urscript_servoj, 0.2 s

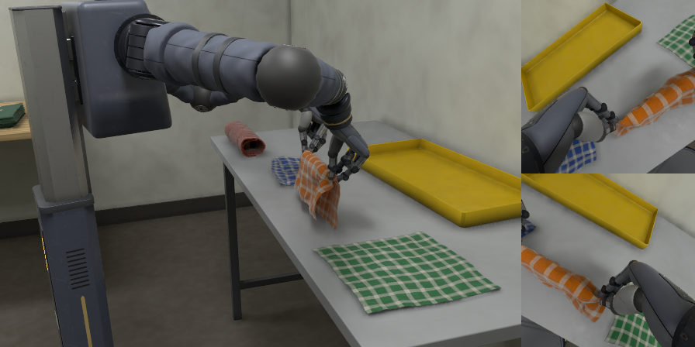R joints 77 76 -93 124 65 -60 69, 432 -273 136, -25 26 -93, 95 -14 -29, 0, tips 15 39 125, 25 48 125, 6 50 125, -10 43 56, -22 41 51. L joints 53 11 -59 96 45 -90 52, 485 -66 137, -34 -11 -93, -90 33 29, 0, tips 15 -41 124, 25 -49 125, 6 -53 125, -11 -42 56, -22 -42 51. Torso joints 732. Base. Camera -224 -1229 530, 42 85 -32, 89 -45 -4
servoj([1.3444, 1.3285, -1.6245, 2.1700, 1.1311, -1.0397, 1.2003]) # right
rq_move(255) # right
set_thumb([0.015, 0.039, 0.125]) # right
set_index([0.025, 0.048, 0.125]) # right
set_middle([0.006, 0.050, 0.125]) # right
set_ring([-0.010, 0.043, 0.056]) # right
set_little([-0.022, 0.041, 0.051]) # right
servoj([0.9248, 0.1839, -1.0377, 1.6712, 0.7886, -1.5723, 0.9078]) # left
rq_move(255) # left
set_thumb([0.015, -0.041, 0.124]) # left
set_index([0.025, -0.049, 0.125]) # left
set_middle([0.006, -0.053, 0.125]) # left
set_ring([-0.011, -0.042, 0.056]) # left
set_little([-0.022, -0.042, 0.051]) # left
set_torso([0.732])
set_base([0.000, 0.000, 0.0000])

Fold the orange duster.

servoj([1.2860, 1.2936, -1.6520, 2.1049, 1.0430, -0.9608, 1.2147]) # right
set_thumb([0.021, 0.083, 0.099]) # right
set_index([0.017, 0.027, 0.114]) # right
set_middle([0.004, 0.031, 0.113]) # right
set_ring([-0.011, 0.043, 0.056]) # right
set_little([-0.021, 0.041, 0.052]) # right
servoj([0.8916, 0.1866, -1.0675, 1.6093, 0.7343, -1.4678, 0.8706]) # left
set_thumb([0.021, -0.081, 0.100]) # left
set_index([0.016, -0.028, 0.114]) # left
set_middle([0.004, -0.033, 0.113]) # left
set_ring([-0.011, -0.043, 0.056]) # left
set_little([-0.021, -0.041, 0.052]) # left
set_base([0.000, 0.000, 0.0002])
